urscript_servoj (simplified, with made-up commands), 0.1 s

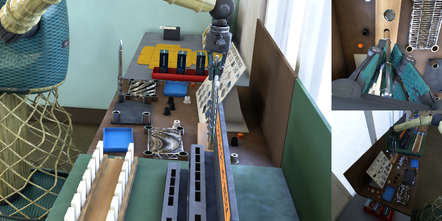R joints 128 29 34 71 -46 -74 -67, 906 -334 273, 0 0 -100, -100 7 0, 12. Torso joints 604. Base. Camera 1044 -1877 753, -18 91 -38, 98 21 5
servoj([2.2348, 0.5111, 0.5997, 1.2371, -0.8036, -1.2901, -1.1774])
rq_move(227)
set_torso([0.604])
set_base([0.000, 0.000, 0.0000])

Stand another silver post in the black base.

servoj([2.2689, 0.5210, 0.6124, 1.3057, -0.8186, -1.2866, -1.1267])
rq_move(255)
set_base([0.000, 0.000, -0.0004])
